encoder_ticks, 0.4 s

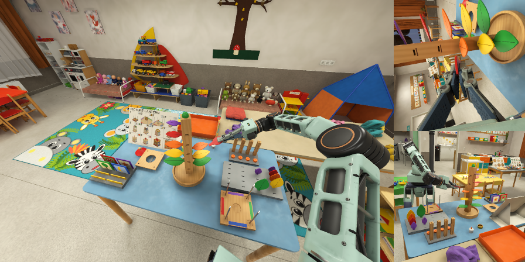R joints 6 63 35 66 31 84 -40, 492 335 306, -56 73 -39, 38 -19 -90, 3. Torso joints 388. Base. Camera -8 179 794, 65 40 -64, 52 -85 0
2120,2765,2450,2804,2399,3006,1593,3,388,0,0,2048

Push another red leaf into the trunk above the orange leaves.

2121,2780,2482,2851,2505,2948,1673,0,388,0,0,2048
